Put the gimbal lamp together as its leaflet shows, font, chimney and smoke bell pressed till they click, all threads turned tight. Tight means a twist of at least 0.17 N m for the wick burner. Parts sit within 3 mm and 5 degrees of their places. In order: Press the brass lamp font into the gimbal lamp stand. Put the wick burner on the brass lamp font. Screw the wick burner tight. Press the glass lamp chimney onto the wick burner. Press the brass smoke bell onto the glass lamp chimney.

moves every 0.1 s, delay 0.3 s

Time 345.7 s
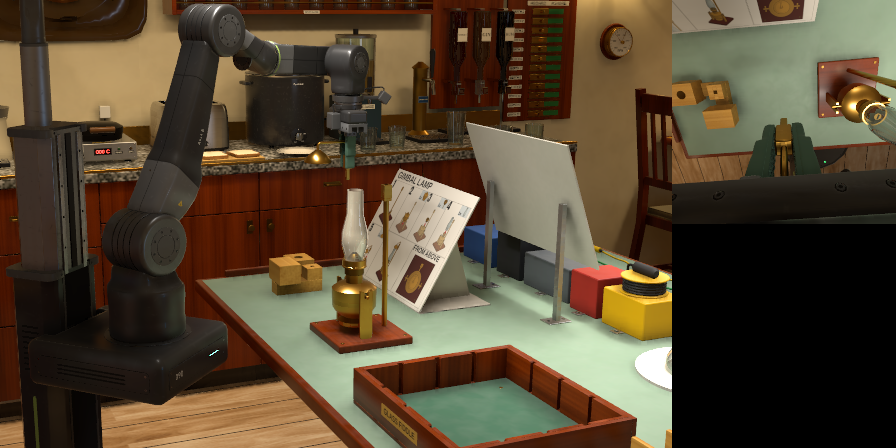C513 R509589797500600501538501408016e438514739

R521477457
R521486454
R521495454
R519509459
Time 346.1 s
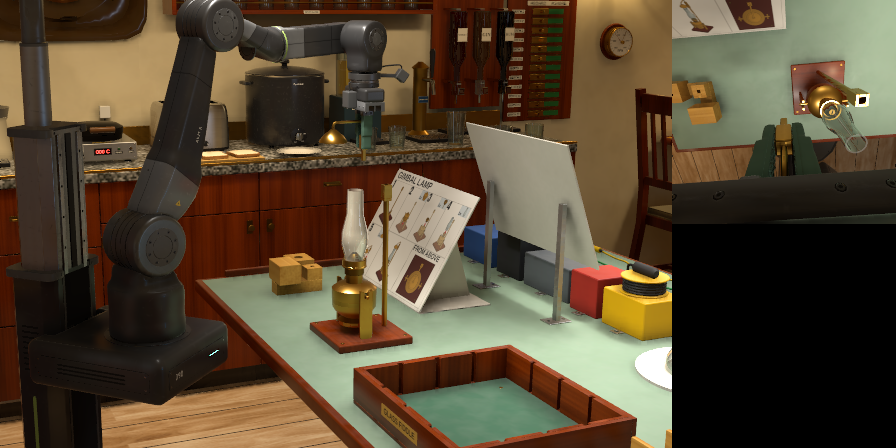C513 R519576777500600501538501408016e439512731

R516520467
R509522480
R503519492
R499511498
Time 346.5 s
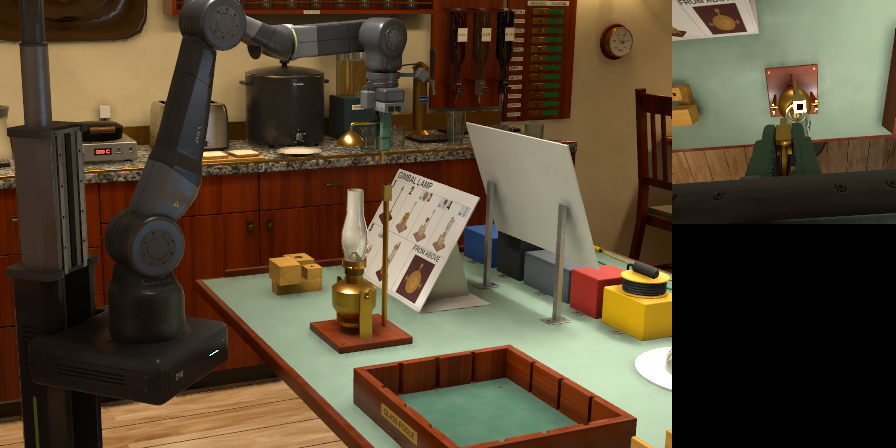C513 R526581761500600501538501408016e441511725

hold
hold
hold
R499499499
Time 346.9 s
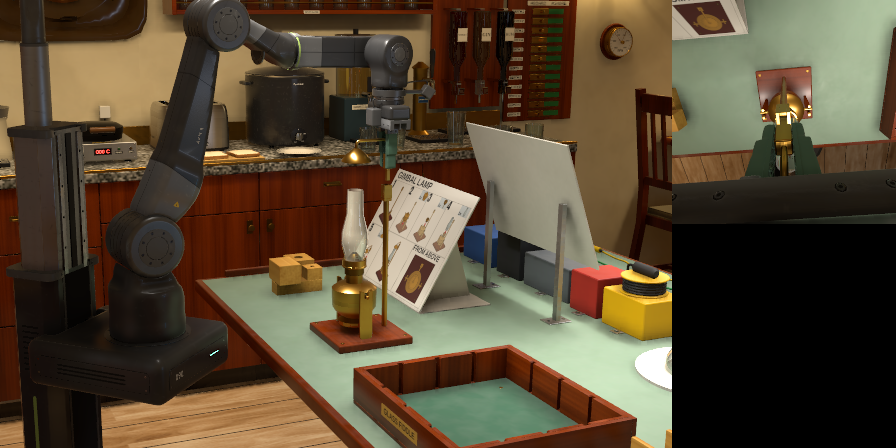C513 R527586760500600500538500408016e442512725

hold
hold
R498499499
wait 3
R499503500
R498508500
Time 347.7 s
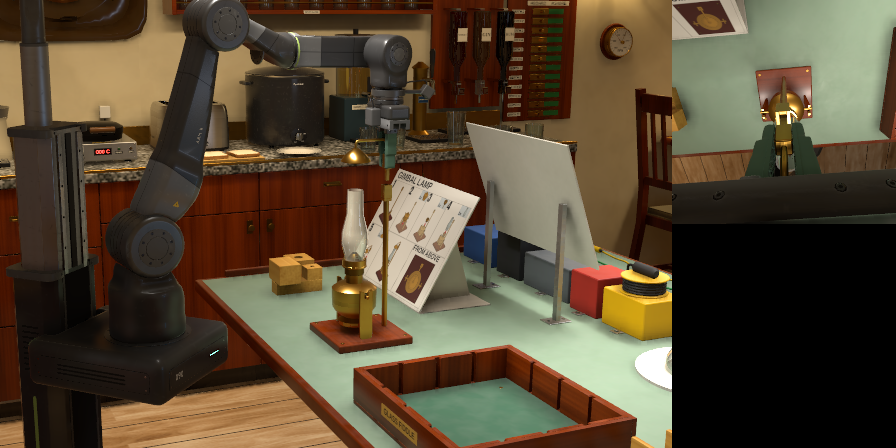C513 R527586760500600500538500408016e442511725

R498509499
R499506499
hold
R499500499
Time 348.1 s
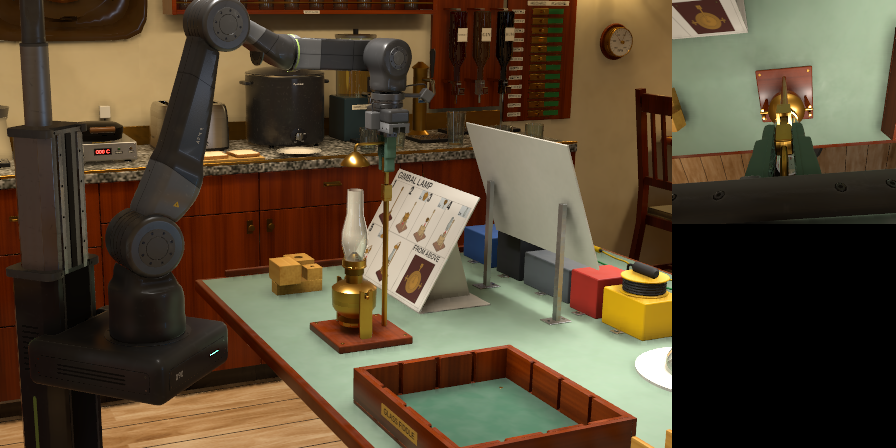C513 R526589760500600500538500408016e442512725

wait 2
R499503499
R499506499
R499508499
R499507499
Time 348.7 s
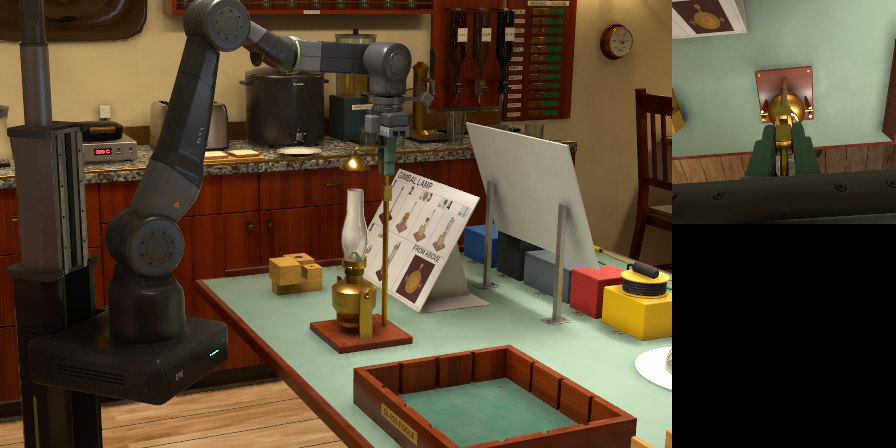C513 R526590760500600500538500408016e443512725

R499507499
R499507499
R499508499
R499509499
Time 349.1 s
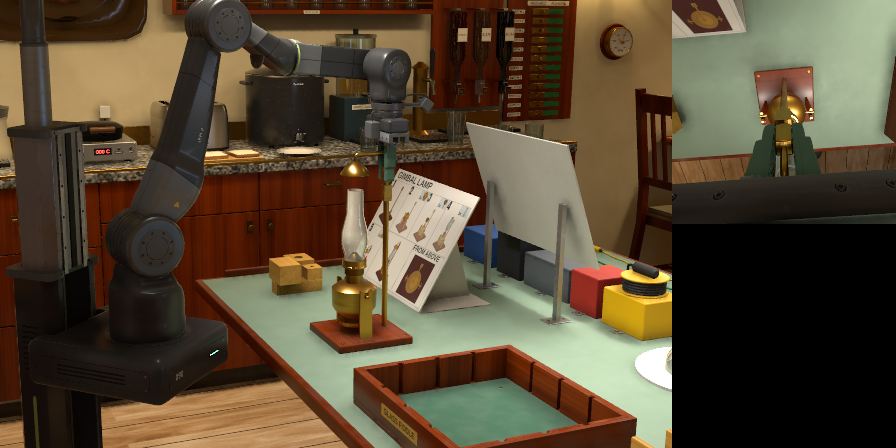C513 R526594760500600500538500408016e443512726

R499508499
R499504499
R499500499
R499497499
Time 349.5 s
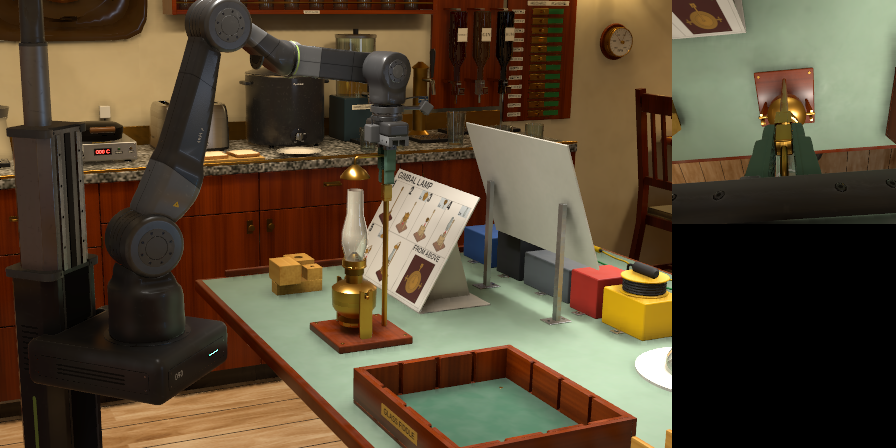C513 R526594760501600500538500407016e444512726

R499496499
hold
hold
R499499499
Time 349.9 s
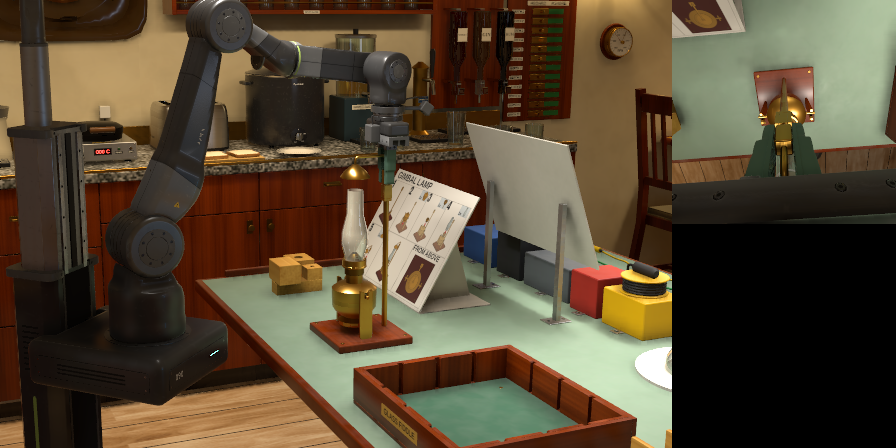C513 R526594760500600500538500407016e443512726

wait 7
R499499499500500500532
hold
hold
hold
hold
hold
R499497500
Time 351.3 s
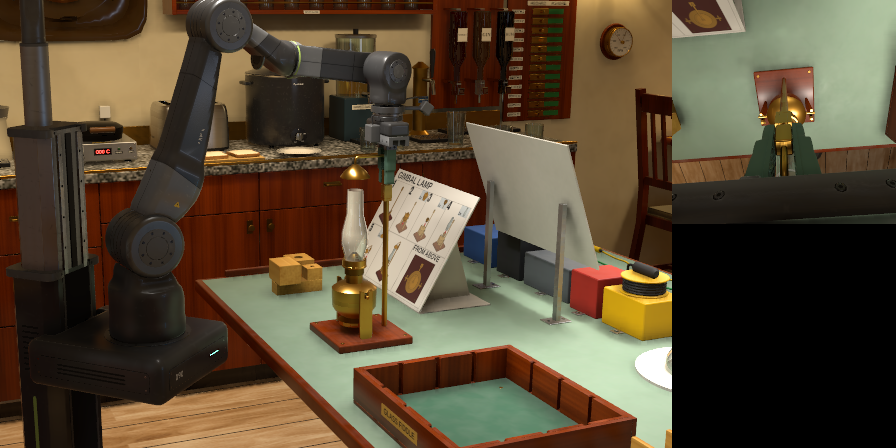C513 R526594760500600500538500407037e443512726

R499487499
R499475499
R497462498
R495454498
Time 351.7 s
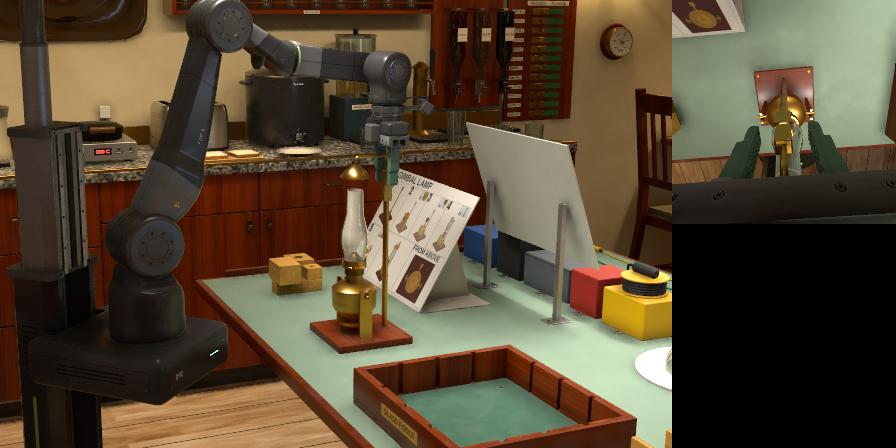C513 R526593761500600500538500407048e443512726

R489452495
R481456491
R471465487
R465476485
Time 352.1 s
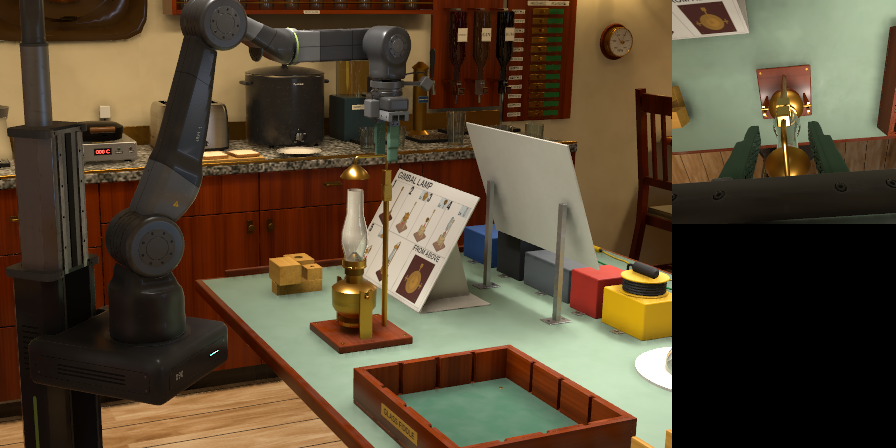C513 R525576760500600500538500407048e439510723

R469487487
R478494490
R490498495
R497499498
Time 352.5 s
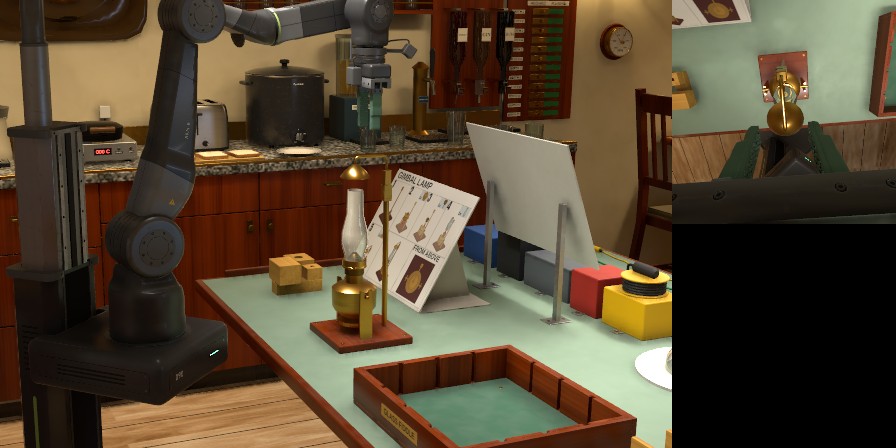C513 R511563754501600500538500407048e427506716

hold
hold
hold
hold
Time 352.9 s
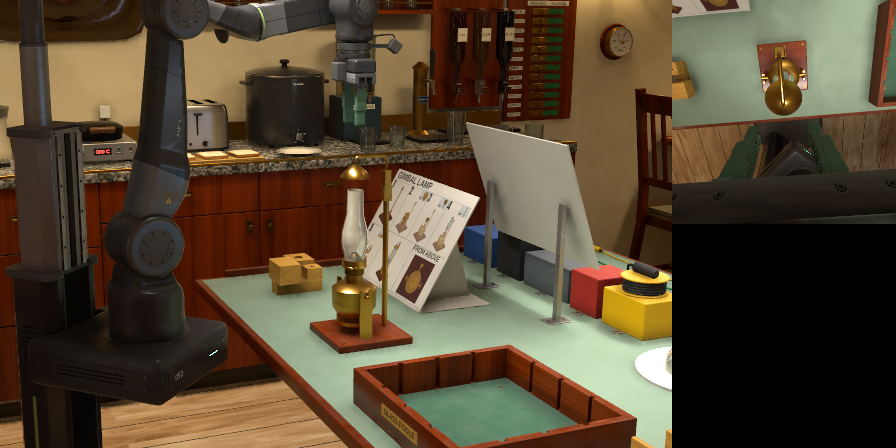C513 R509562753500600500538500407048e425506715

hold
hold
hold
hold
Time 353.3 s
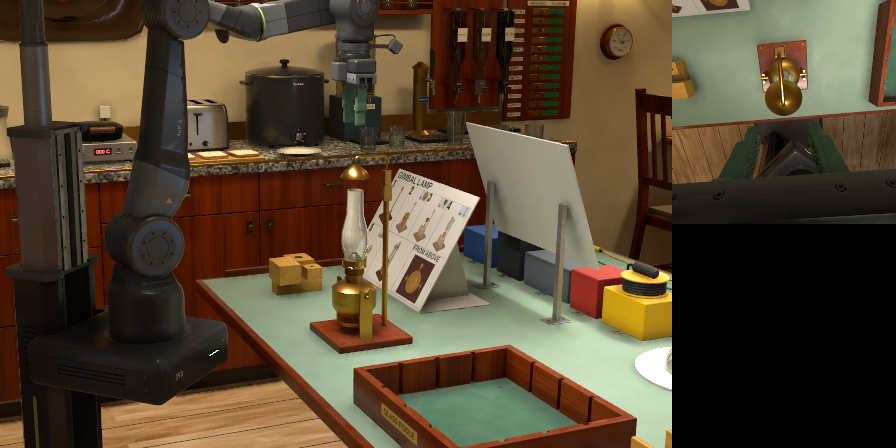C513 R509562753500600500538500407048e425506715

hold
hold
hold
hold
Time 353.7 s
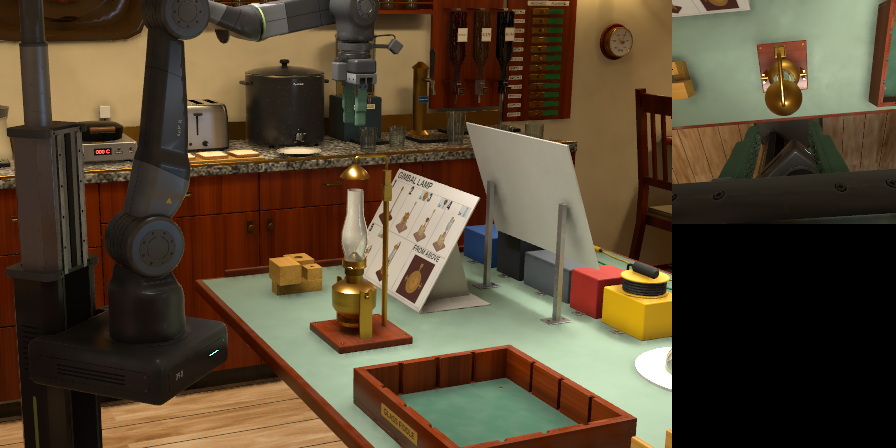C513 R509562753500600500538500407048e425506715

done
